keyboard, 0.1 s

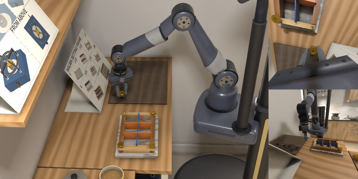R -113 1161 1491, -1 100 0, -91 0 -42, 28. Base. Camera 2138, -3 61 79, 100 4 0

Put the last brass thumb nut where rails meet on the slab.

> d1 s10 q11 x28
